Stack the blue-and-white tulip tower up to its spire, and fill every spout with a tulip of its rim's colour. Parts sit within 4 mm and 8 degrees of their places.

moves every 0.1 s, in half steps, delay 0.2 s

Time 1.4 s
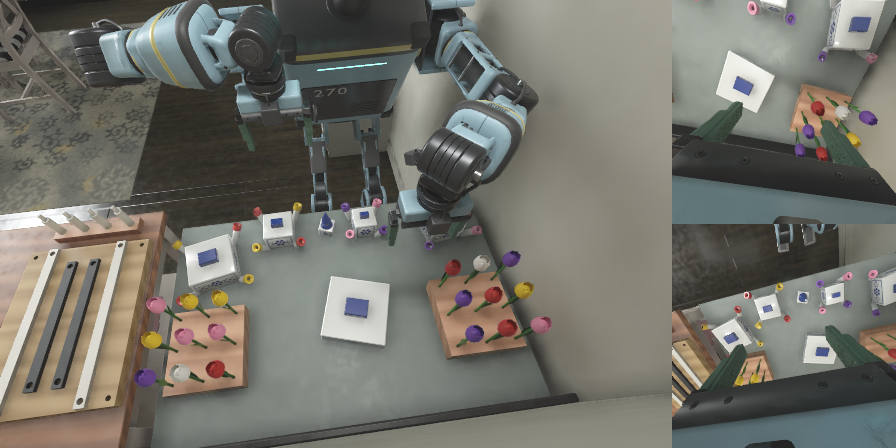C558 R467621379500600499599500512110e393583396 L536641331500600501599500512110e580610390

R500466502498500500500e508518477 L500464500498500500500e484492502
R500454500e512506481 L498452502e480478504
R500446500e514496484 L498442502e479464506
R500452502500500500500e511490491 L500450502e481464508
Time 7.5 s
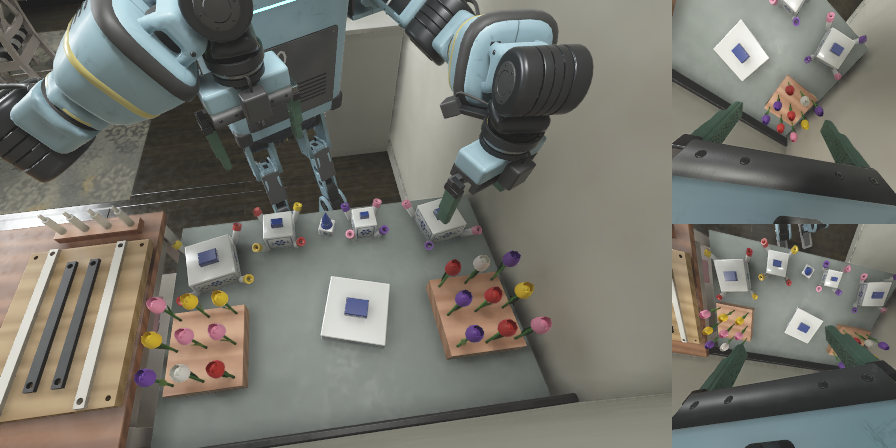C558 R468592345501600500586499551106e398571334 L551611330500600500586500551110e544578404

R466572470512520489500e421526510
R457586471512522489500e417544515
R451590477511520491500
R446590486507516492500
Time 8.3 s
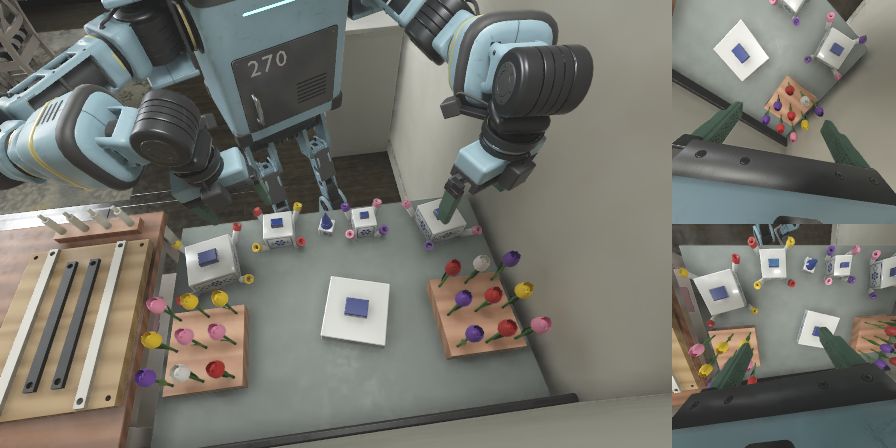C558 R449626337513599509595484528093e366585342 L551611330500600500586500551110e544578404

R434588514496504505500
R433586518496502505500
R432584520496500505500
R429584523496496507500
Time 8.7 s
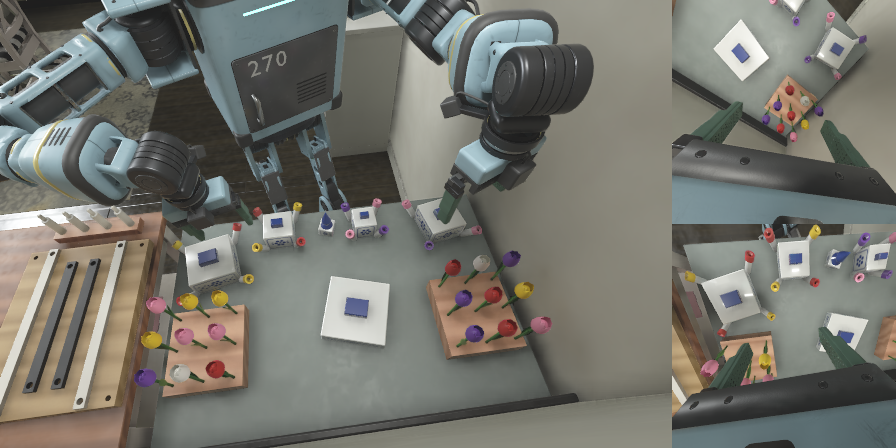C558 R435645339511599507596488525093e353589351 L551611330500600500586500551110e544578404

R431582526496496507500
R430584528496494507500
R432584526496494507500
R437582526496494507500
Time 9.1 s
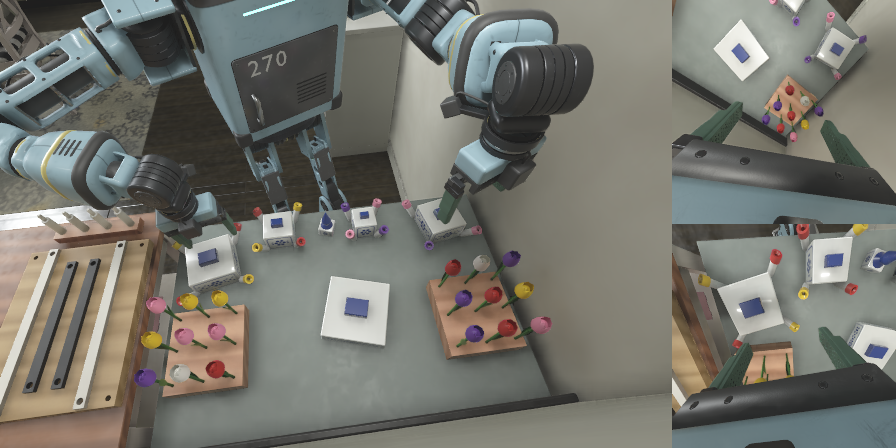C558 R420663344506600504596493529093e344589359 L551611330500600500586500551110e544578404

R444582524496496507500
R456580519496496505500
R468576513497496503500
R484558505
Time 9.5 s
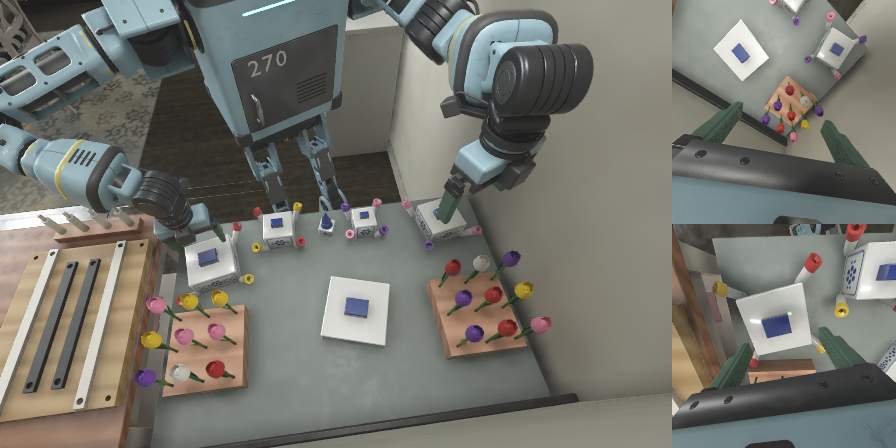C558 R408681349501600501595499532093e341591363 L551611330500600500586500551110e544578404

R495538503
R500516500
R499506502
R500500500
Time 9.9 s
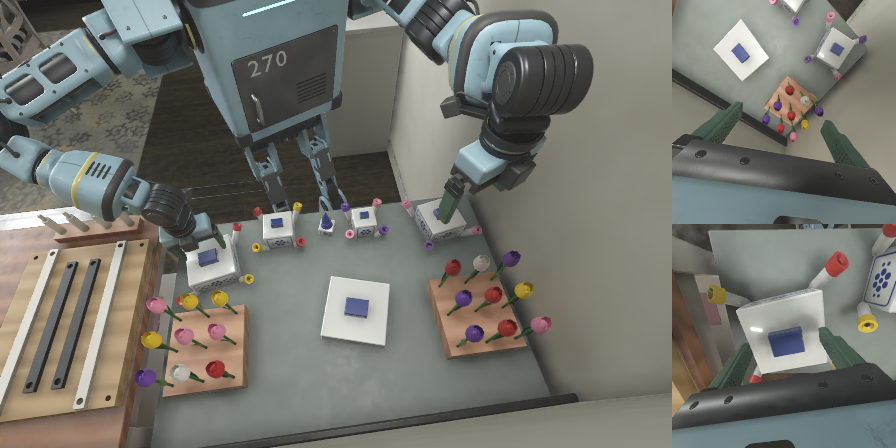C558 R406690350500600500594500533093e342594362 L551611330500600500586500551110e544578404

hold
R501500498499500502484
R501502496
R504508493
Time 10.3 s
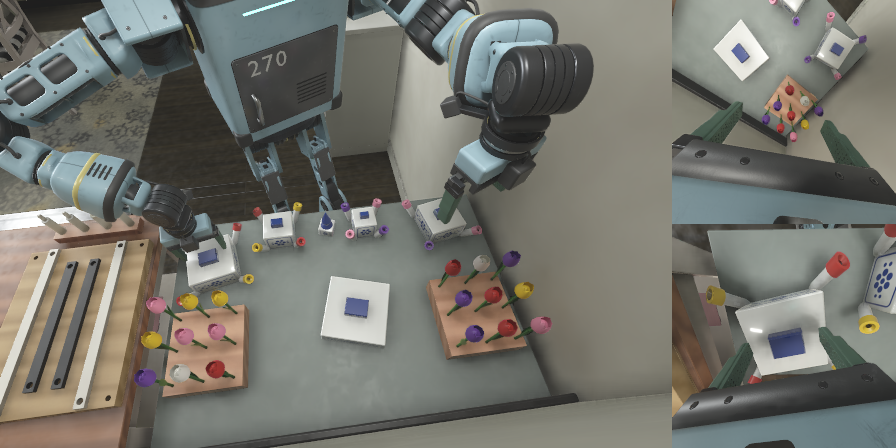C558 R406690350500600500594500533083e342594362 L551611330500600500586500551110e543578404

R505514491
R503520490
R502520494
R501514498
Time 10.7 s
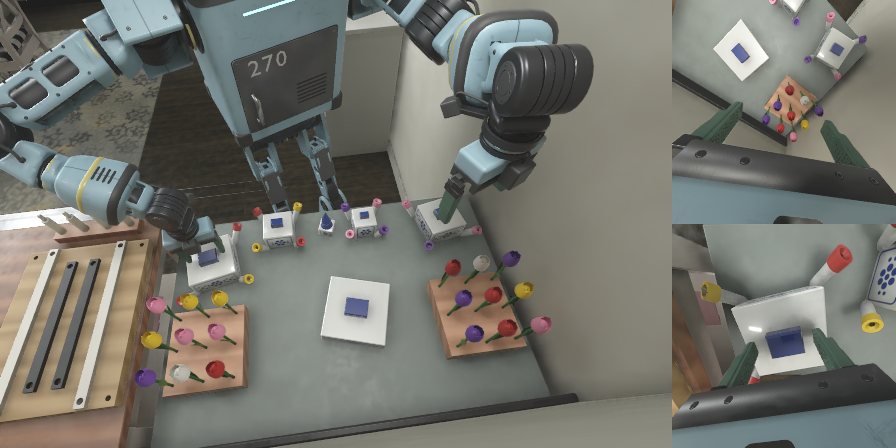C558 R407693348500600500594500533077e344596361 L551611330500600500586500551110e543578404

hold
R500502500
R500500500500502500460
R500500500500502500460
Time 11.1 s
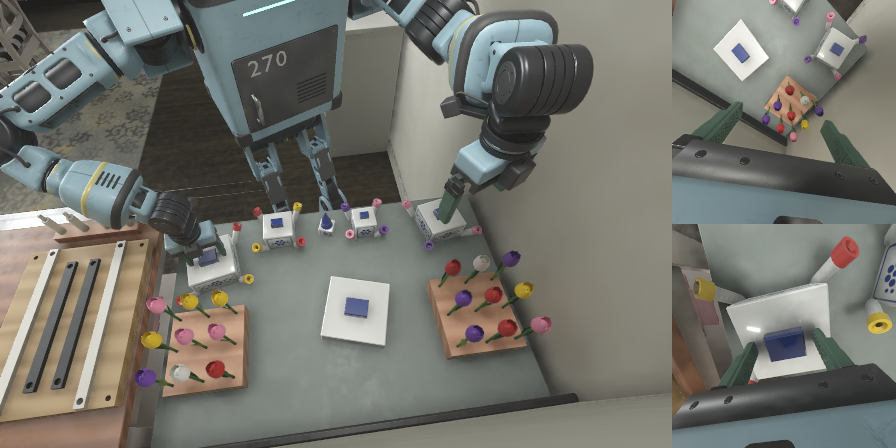C558 R407695348500600500594500533077e345597360 L551611330500600500586500551110e543578404

R500500500500500500460
R500500500500500500460
R500500500500500500460
R500500500500500500490
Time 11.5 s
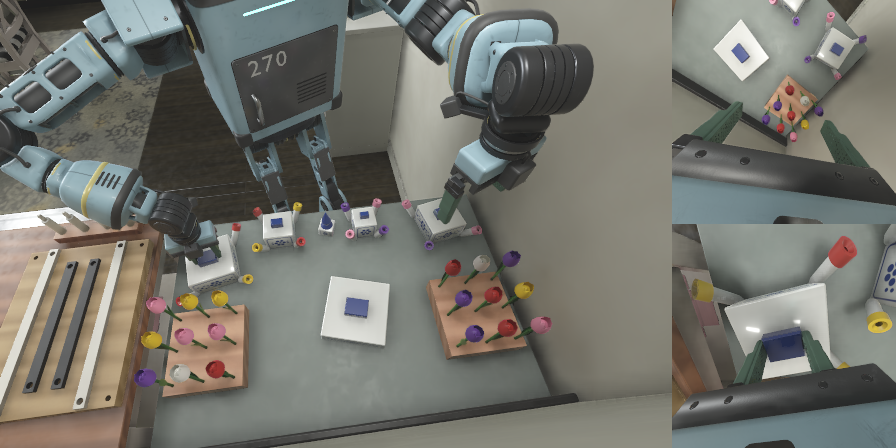C558 R407695348500600500595500532049e345597360 L551611330500600500586500551110e543578404

R500500500500500500490
R500500500500500500490
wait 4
R500488500 L502504501500506500475
R500472500 L505510504502512501500
R503446499 L508516507502522501500
R503422499 L512522508501530503500
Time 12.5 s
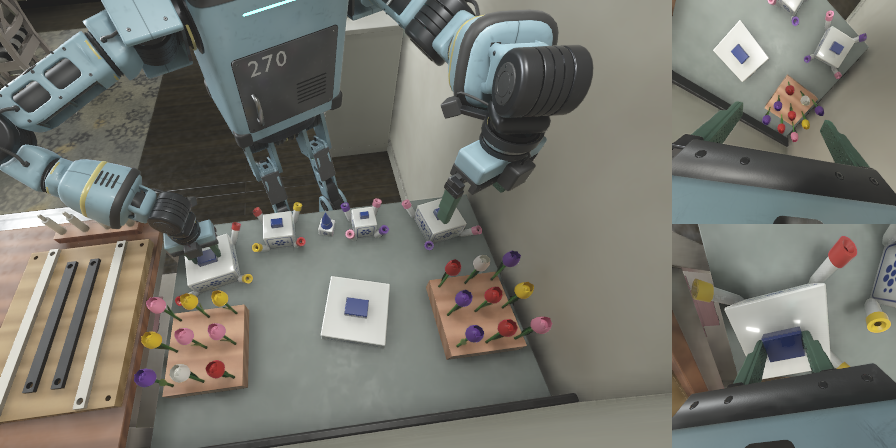C558 R407693348500600500595500532049e344596361 L551612330499600501588500548094e544578404

R503406499 L514526509501534503500
R505398497 L516528509503536503500
R508394496 L515528511503538503500
R513396494 L513528511501538503500
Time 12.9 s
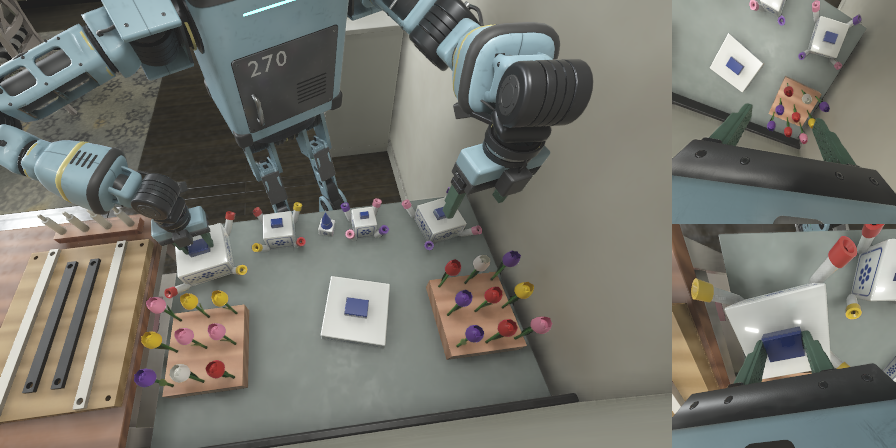C558 R407674348500600500595500532049e339588365 L554617332498600502597501525085e547582405

R521398492 L513528511501538503500
R528402490 L515528511503536503500
R543410485 L515526511503536503500
R557420479 L515528511501538503500
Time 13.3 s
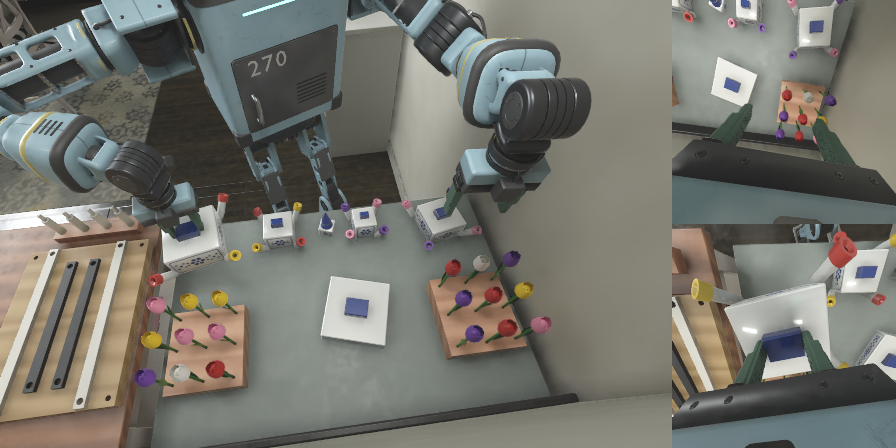C558 R411652347500600500595500532049e338584366 L557623335497600505600503497085e550586406

R574438474e562512434 L513530513501538503500
R585462471e574512428 L513528513503536503500
R595482468498502499500e589516426 L512526514503536503500
R599500469498504499500e593520434 L512528514503538505500
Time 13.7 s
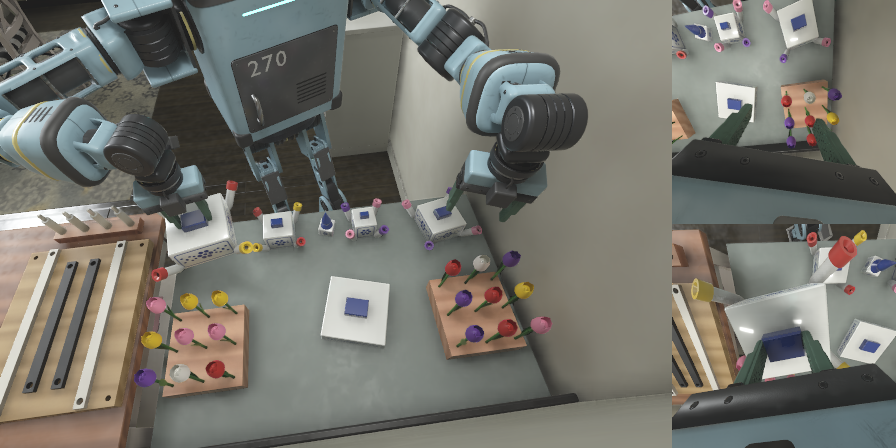C558 R426639342500600500595500532049e350586353 L560629337496600507595506469085e552590408

R599514469498506499500e597522441 L512528514503538505500
R597520469500510500500e596522451 L511528516501536504500
R596530470500512500500e595524462 L511532518503536505500
R594532470498514499500e592522469 L510524516501538504500
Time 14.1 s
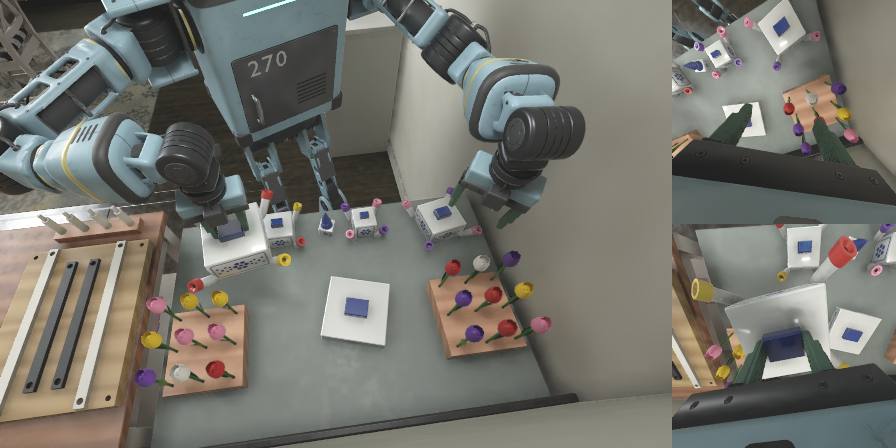C558 R447641335499600500596501528049e371591340 L562635340495599510583510445085e556594410

R592540471498516499500 L509526518503538505500
R590546470500518500500 L508532520503536505500
R590544470500520500500 L509524518500536506500
R587548472498522499500 L510528520502536507500
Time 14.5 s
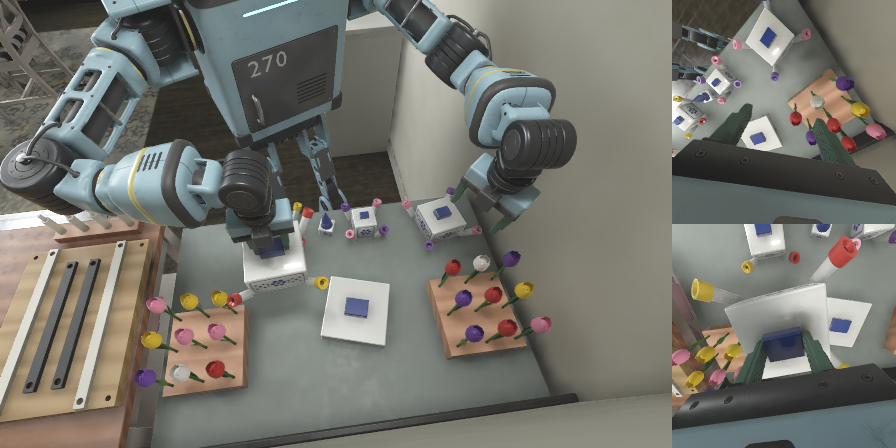C558 R467649328499600500599501516049e391597335 L564641344495599513564513424085e559598413

R589552472498522499500 L508528520502538507500
R588550470498520499500 L506526519502538507500
R588550470499520497500 L508528521502536507500
R583550470499520497500 L508528521502536507500
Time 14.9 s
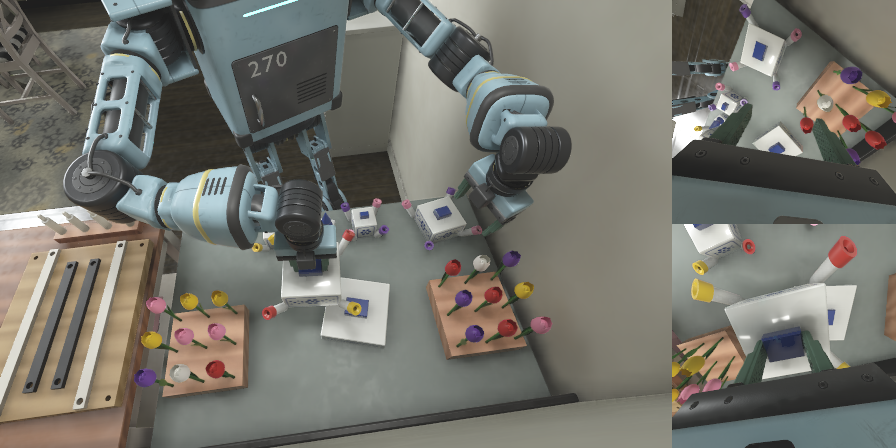C558 R486660322499600500600501501049e411602335 L566647348493599516539517410085e561602416

R578552473500520500500 L508528521502536507500
R566554478500516500500 L505526523502536507500
R543554485498510499500 L505526523501536509500
R525548489498506499500 L505526525501536509500
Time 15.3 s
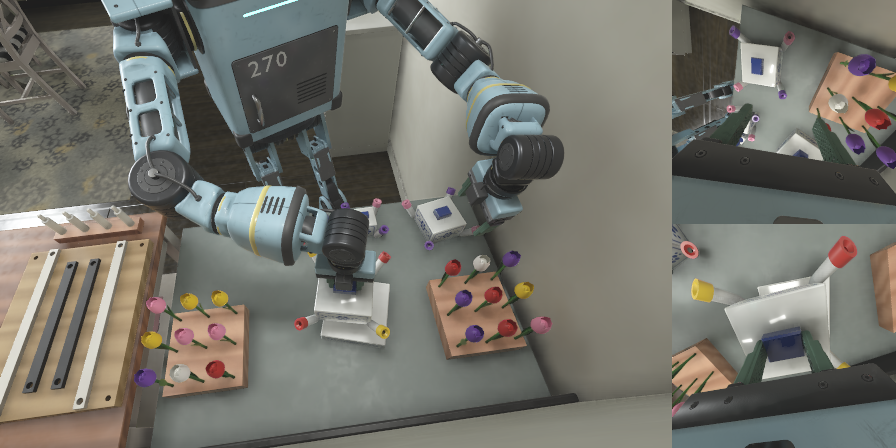C558 R503671317499600501599501487049e431607340 L568652353493598518513519403085e564605419

R508532494 L503526524501536509500
R501516498 L505526525501536509500
R498506499 L505528525503536509500
L505524525503536509500e511506516
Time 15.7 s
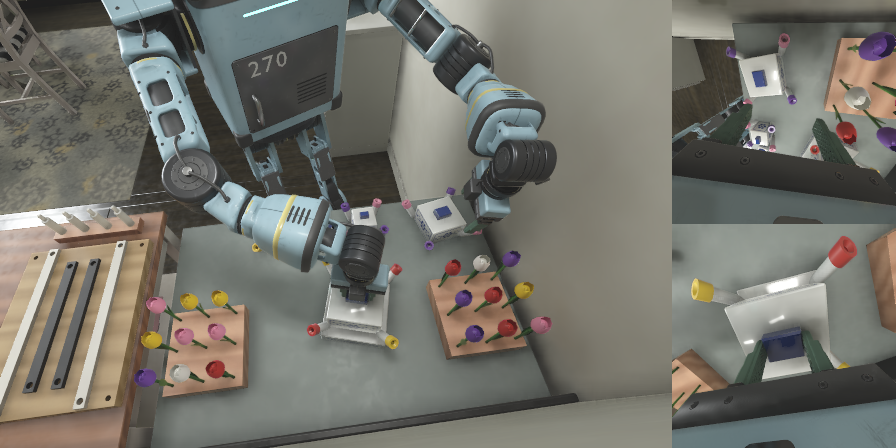C558 R506678316499600500599501484049e436610344 L569658358492597522485520403085e566609423

L504524527501536511500
R500498500 L502524526501536511500
L501528528501536511500
L502524526501536511500
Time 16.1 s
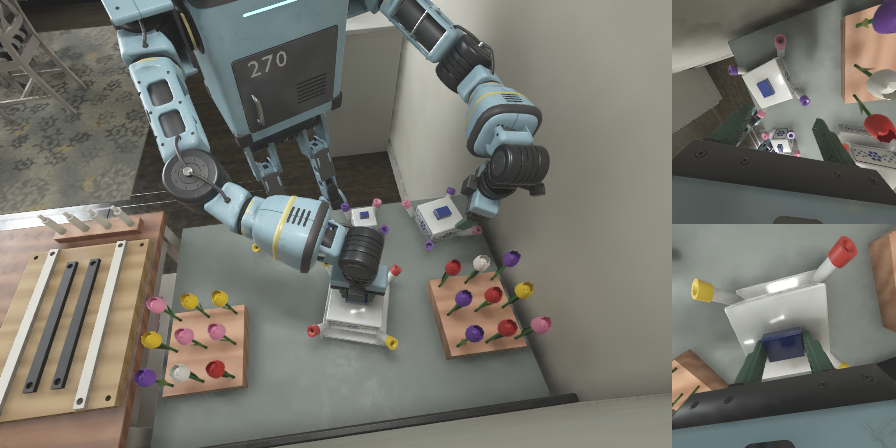C558 R506679316499600500599501484049e436610344 L569664364491596525458519411085e569611427

L503524528503536511500
L501524530503536511500
L501524530501534511500
L501524528500534513500e518498521
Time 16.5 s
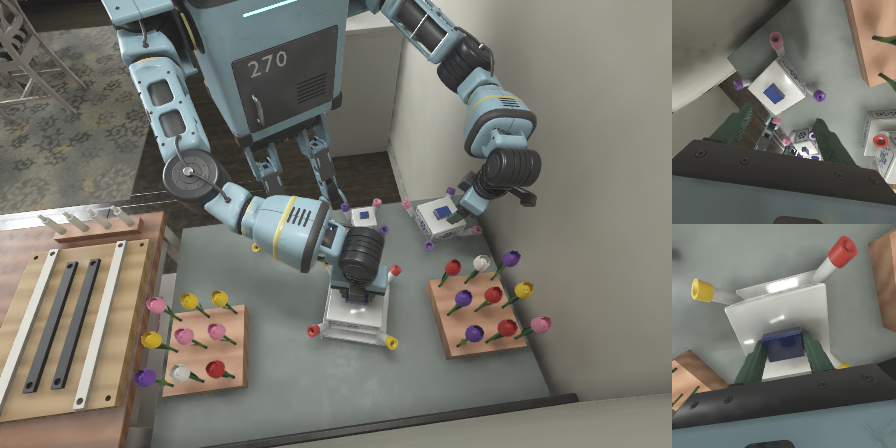C558 R506679316499600500599501484049e436610344 L570669369490595529434515426085e571614431

L501524530502536513500e517494518
L501520528500534513500
L498514518499520508500
L500506506501506503500
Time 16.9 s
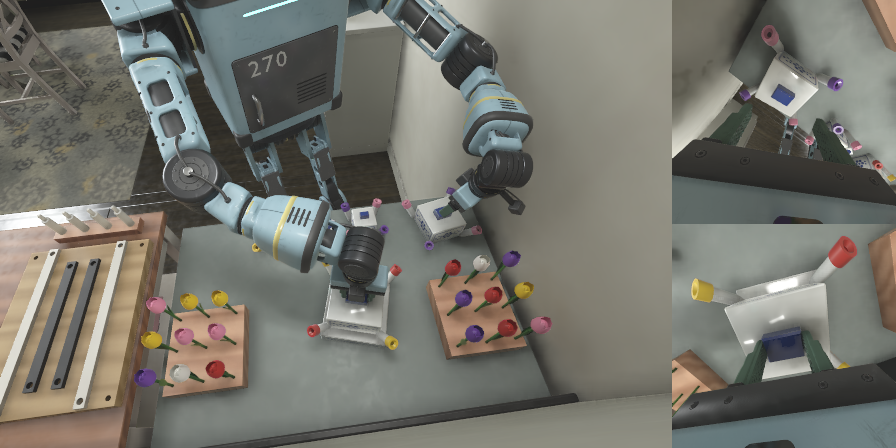C558 R506679316499600500599501484049e436610344 L570674376489594532416508446085e574615435

hold
hold
L500516513501514504500
L500534525501528511500
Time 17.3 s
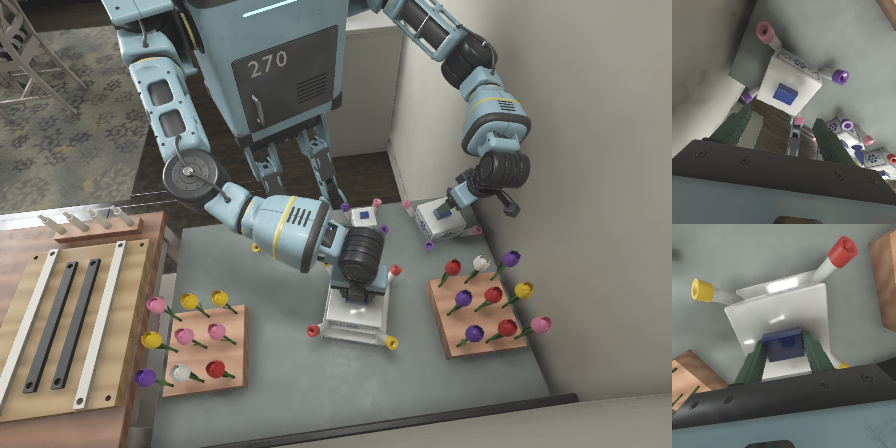C558 R506679316499600500599501484049e436610344 L570675376489594533415508449085e574615435

L500550527501530511500
L499554521499524508500
L500548513500514506500
L500534506501506504500
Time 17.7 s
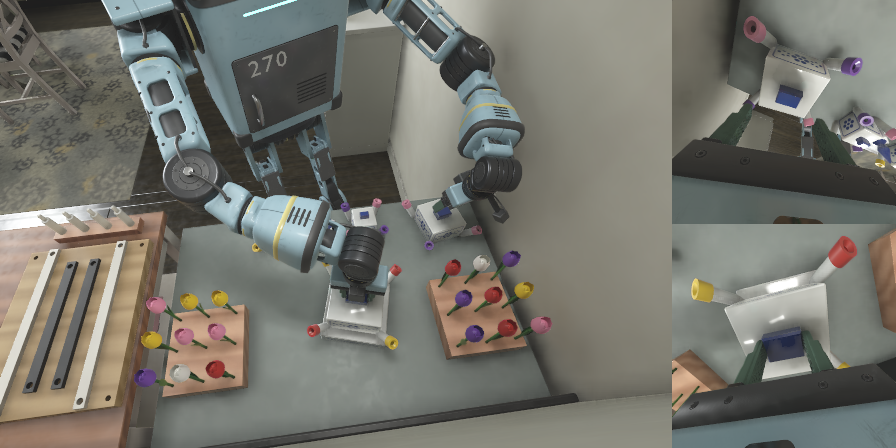C558 R506679316499600500599501484049e436610344 L570684381489593535406501466085e574619438

L499518502
L500506500500502500500
hold
L500498500
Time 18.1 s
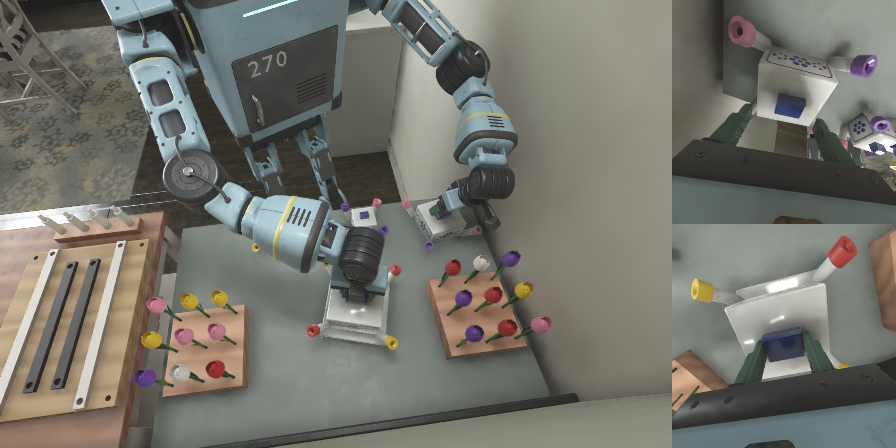C558 R506679316499600500599501484049e436610344 L570689382488593536405500469085e573621438

hold
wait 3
L497506503498500499484
R503496499501502498500 L492514506
R503500499 L489526507
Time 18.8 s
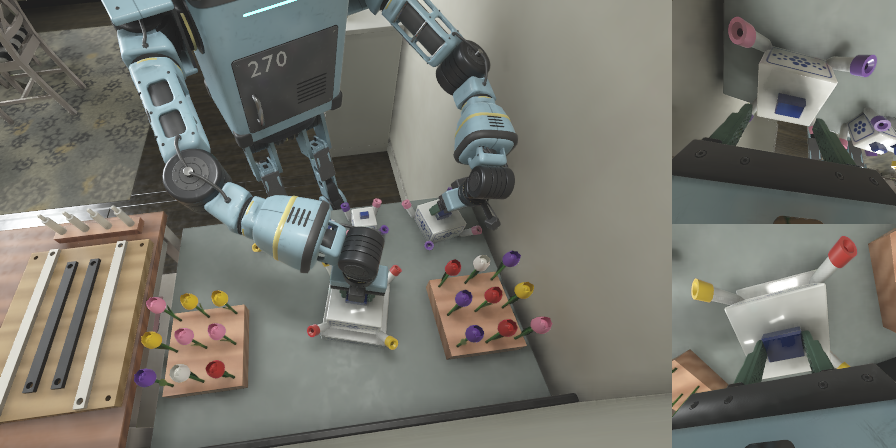C558 R506679316499600500599501484049e436610344 L570689382488593535405500469078e573621438

R502504501 L489532507501498498500
R500512500 L492528504
R500516500 L497518501500500500460
R500518500 L499510502500500500460
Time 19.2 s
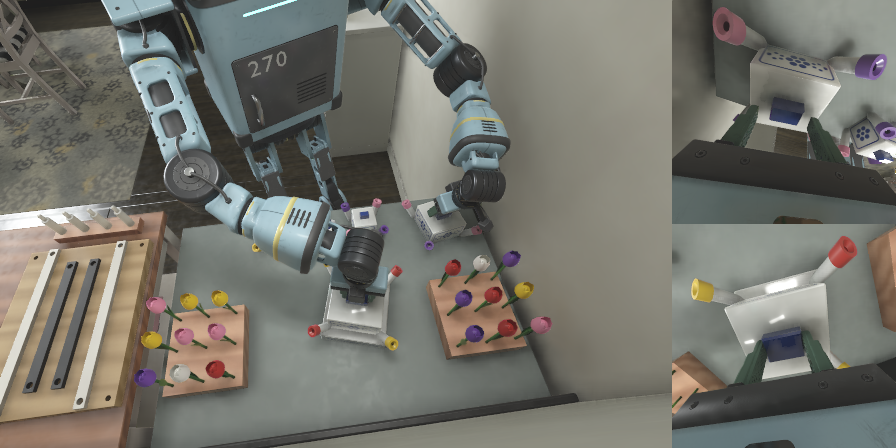C558 R507680316500600501599500483049e437611344 L568695383489593535405501469069e571624439

R500518500 L499504502500500500460
R500512500 L500500500500500500460
R500508500
hold
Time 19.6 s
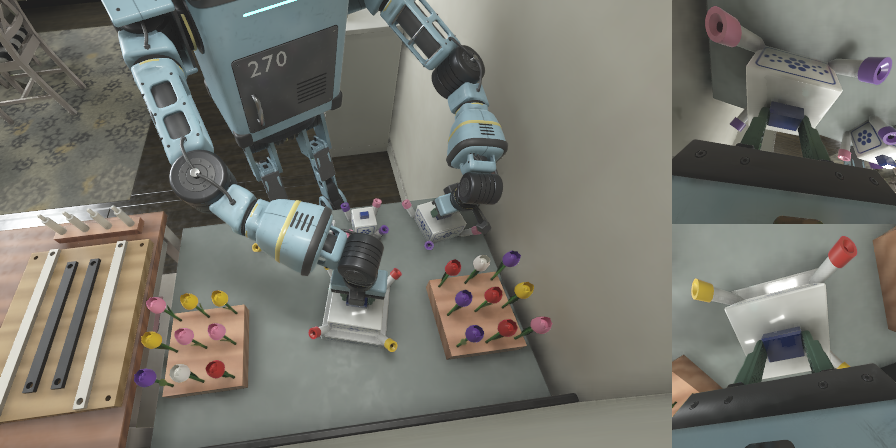C558 R507684315500600501599500483049e438612345 L568696383489593535405500469041e571624438

hold
R500498500500500500500
hold
hold
hold
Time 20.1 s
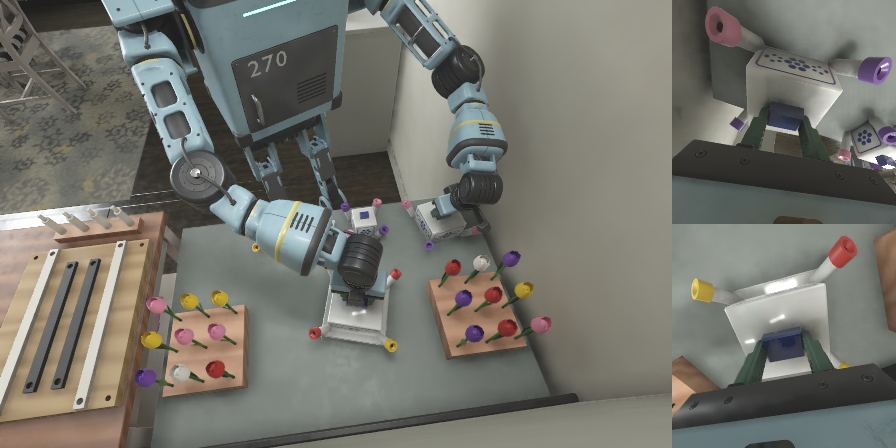C558 R507684315500600501599500483049e438612345 L568696383489593535405500469041e571624438

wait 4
R500502500500500500524 L498488499
R497504501 L495472496
R497504501499500502500 L484450484
R498500499 L471434472
R500490500 L454428453e492468461
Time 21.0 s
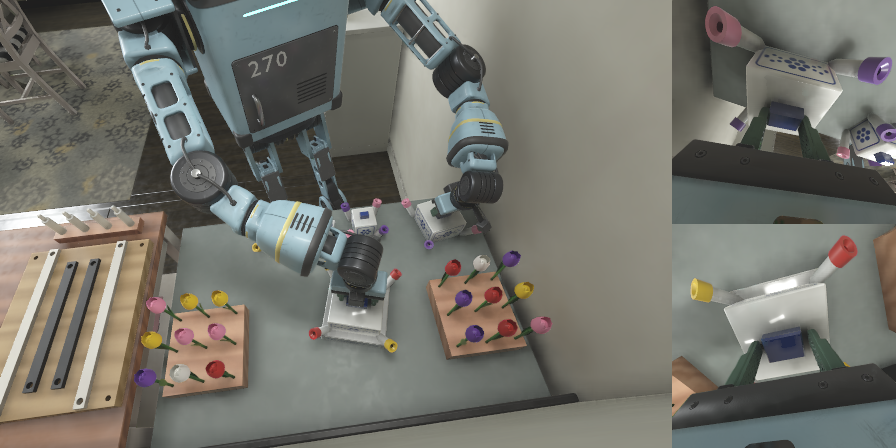C558 R507685316500600501599500483073e438612345 L567693383489593535405501469041e572622438

R500474500 L443432443e481460448
R497452503 L434438438500496500500e469464441
R491438508502500501504 L432440438500490500500e462466441
R477442524502498501500 L434448438499480502500e459470445
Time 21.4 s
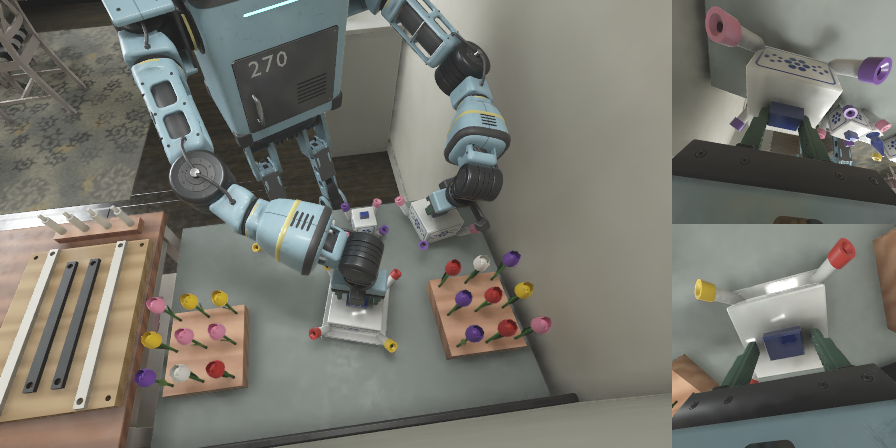C558 R507681316500600500599501483073e436610344 L557678373489593535405501468041e568615428

R463460543500496500500 L439454442500472500500e459476453
R447484560500492500500 L445464448500466500500e464484463
R431502574502490501500 L452470455498462499500e470488471
R425512581502490501500 L461478464498462499500e477492482
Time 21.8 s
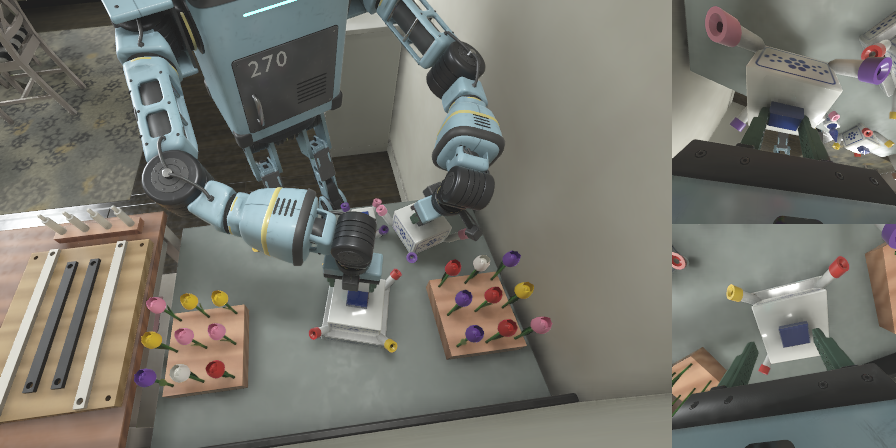C558 R501670322500600500599500486077e424608339 L543668360483593533412501453041e559610418

R426512583500490500500 L464480467498462499500e480492485
R426516585502490501500 L468488470500462500500e483496488
R426518585502490501500 L471490472500462500500e489500490
R426514583502490501500 L475488473500462500500e494500494
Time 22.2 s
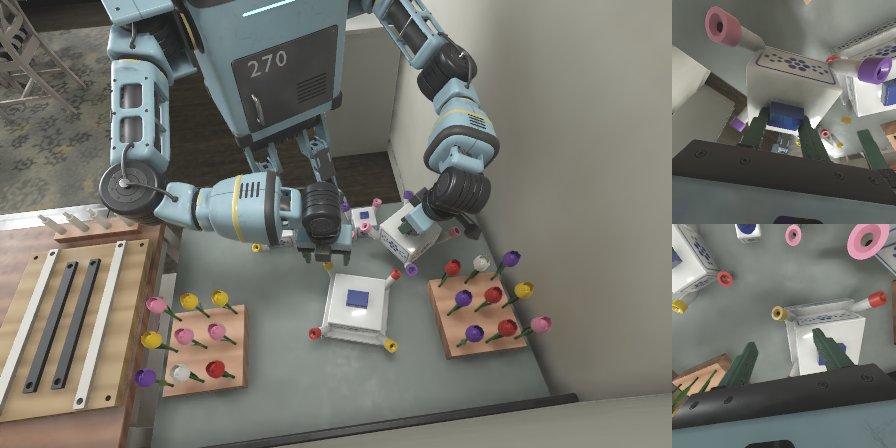C558 R485673339500600500600500493077e407610338 L534664352475593526429501430041e555609414

R426514583502490501500 L476488475499462502500e496502499
R425514583500490500500 L478488478499462502500e497502501
R427514581500488500500 L478490478500462500500
R430518580502488501500 L478492478500462500500
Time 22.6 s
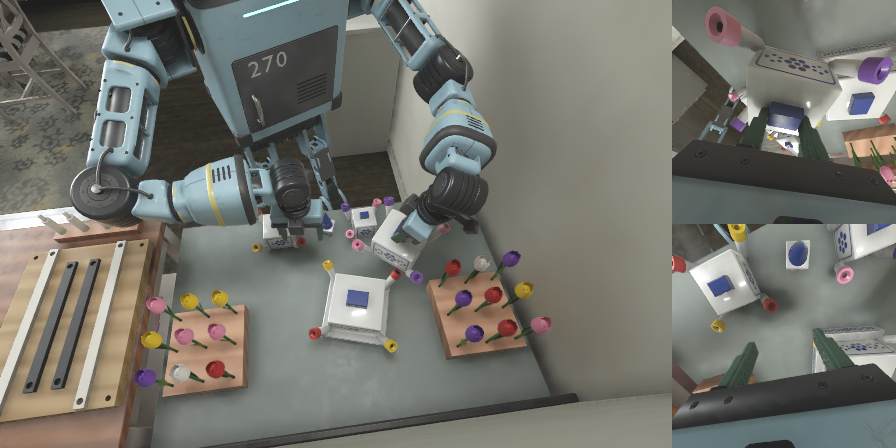C558 R470676356500600500600500501077e393613339 L529662347468593518451500413041e554609414

R434526573502490501500 L480494479500462500500
R447538560500490500500 L483494480500462500500
R462548544500490500500 L483492480500462500500
R479544525 L483494480500462500500
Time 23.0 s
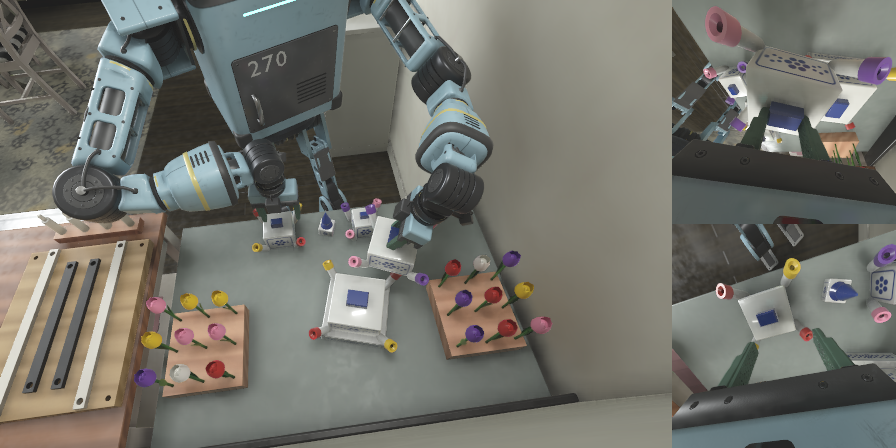C558 R455681373500600500600500509077e384616343 L524660342464593509478501402041e553611414

R491534510499496502500 L483494480500462500500
R497518503 L485494482500462500500
L485494482498462499500
L485494480498462499500
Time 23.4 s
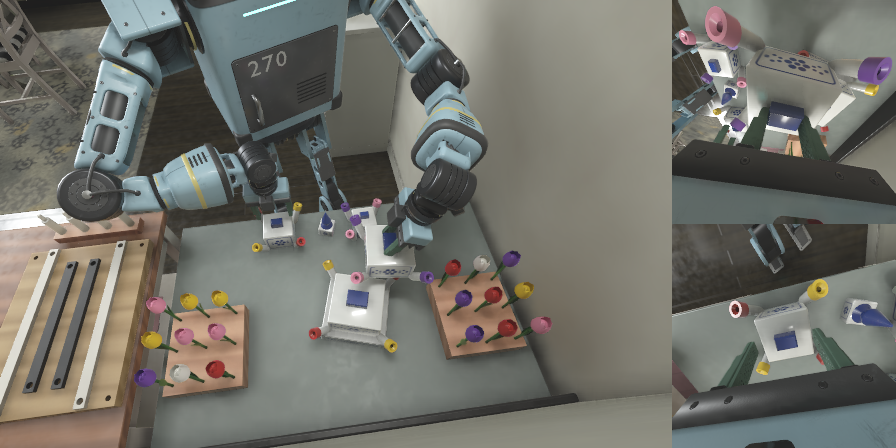C558 R451689377499600499599501513077e383620345 L521659338463593498507501400041e553613415

L485494480500462500500
L485492480500462500500
L483492482500460500500e500502500
L483492482499462502500e498500499
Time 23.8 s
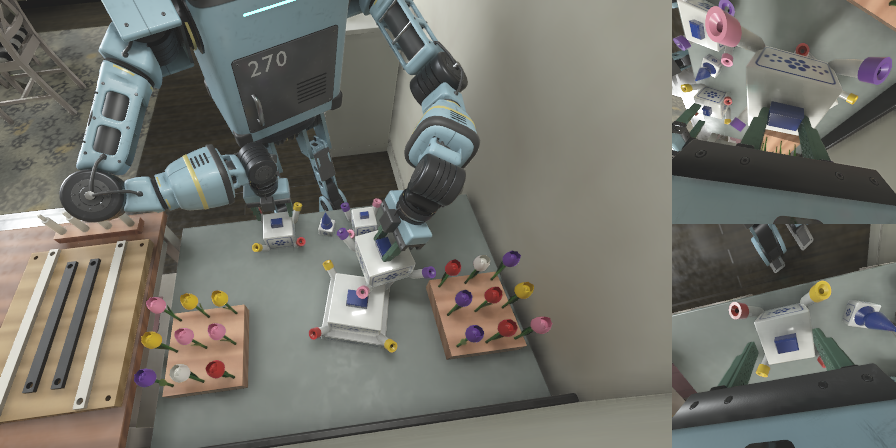C558 R451689377499600499599501513077e383620345 L518658334466593488534500406041e553615415

L485494480499462502500e494502498
L485494480500462500500
L483494480500462500500
L483492480500462500500
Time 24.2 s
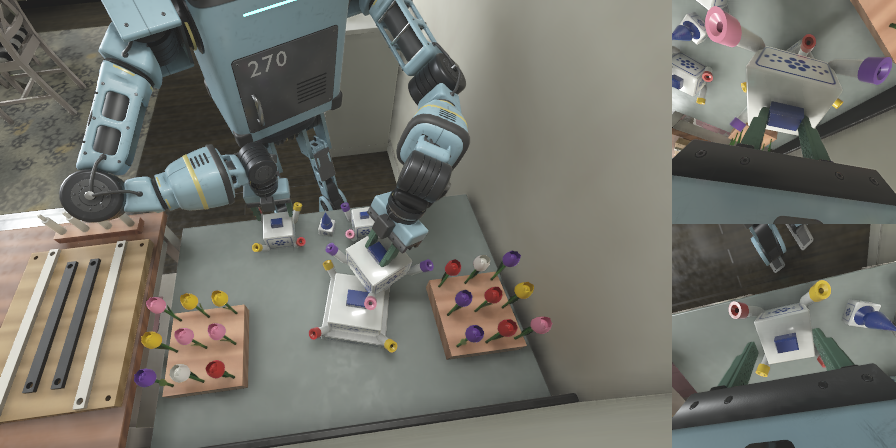C558 R451689377499600499599501513077e383620345 L514657329470593478560500420041e551615415

L483492480500462500500
L483492480500462500500
L484492478498462499500
L482492477498462499500
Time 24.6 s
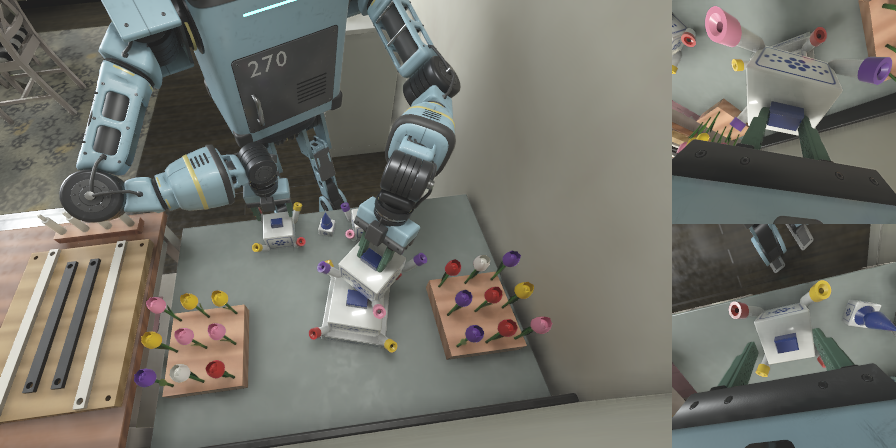C558 R451689377499600499599501513077e383620345 L511656325478593471580501440041e547615413

L480494479500462500500
L482500479500462500500
L482510479500464500500
L485520482500472500500
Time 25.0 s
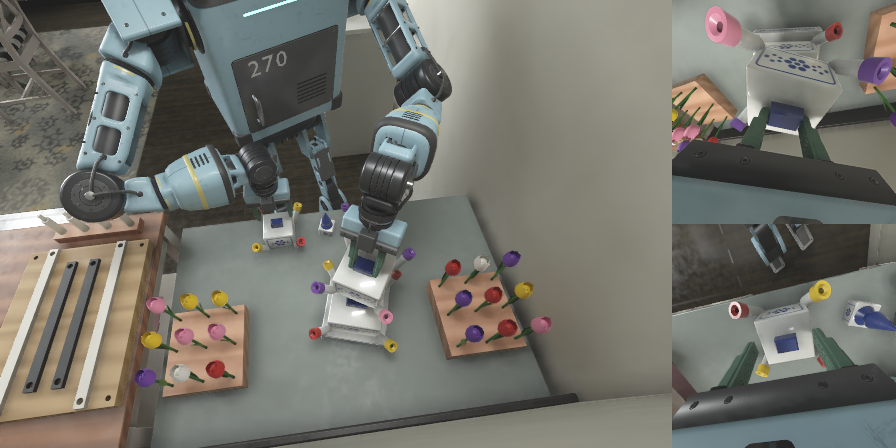C558 R451689377499600499599501513077e383620345 L507655320487593466594500465041e541614410

L489526488500482500500
L494522494500490500500
R500500500 L498514499
L500506500
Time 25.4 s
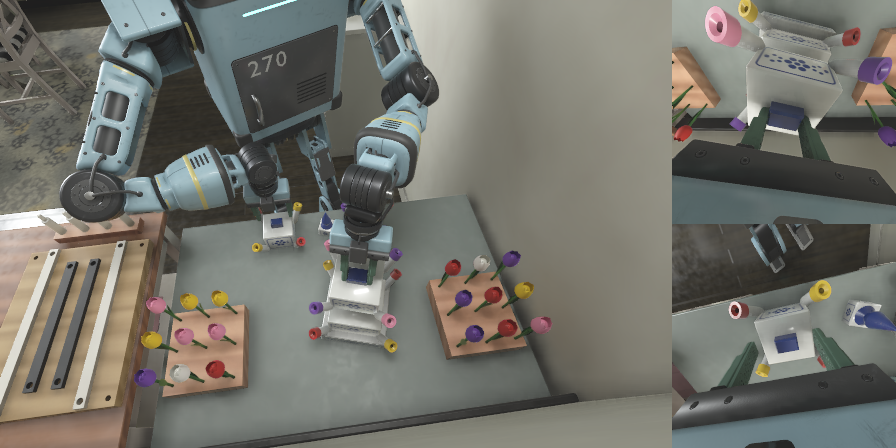C558 R451689377499600499599501513077e383620345 L504660317494593464599500483041e535615408

hold
hold
hold
hold
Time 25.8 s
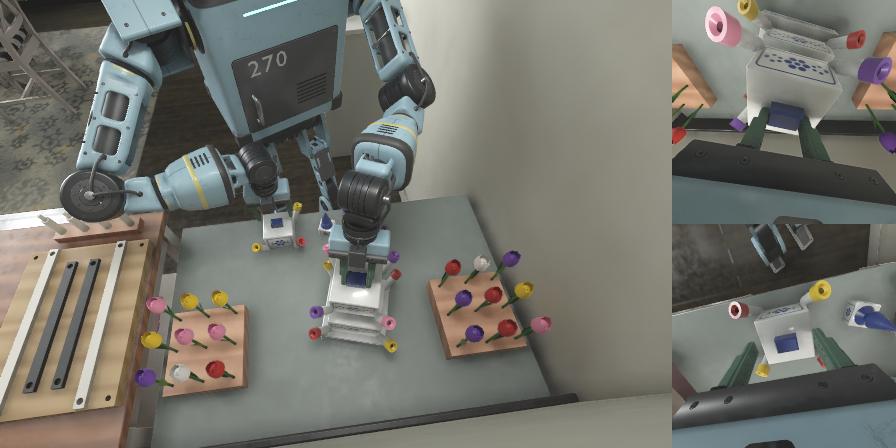C558 R451689377499600499599501513077e383620345 L504662316494593464599500484041e535615408

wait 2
L500498500
L501500496499498502500
L504502495
L504506493
L504508493
L502506494499500502500
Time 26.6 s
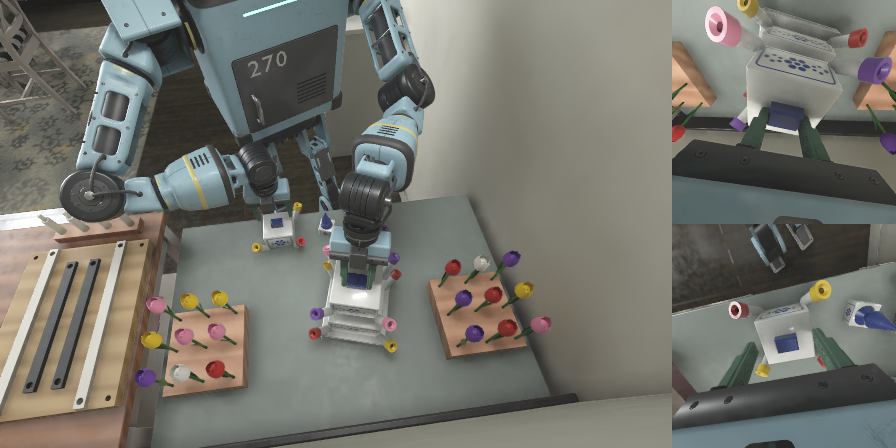C558 R451689377499600499599501513077e383620345 L504663315494593464599501485041e534615408

L501506498
L500510500
L500510500
L500510500
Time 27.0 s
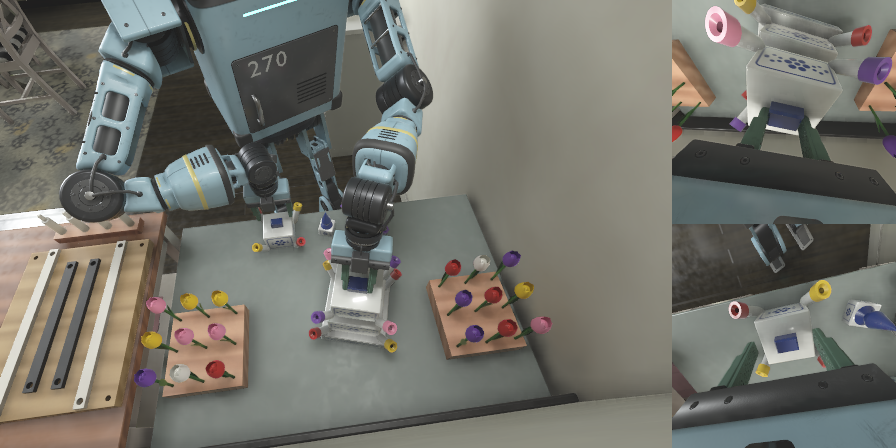C558 R451689377499600499599501513077e383620345 L505665315493593464599502485041e533616408

L500510500
L500510500
L500508500
L500508500
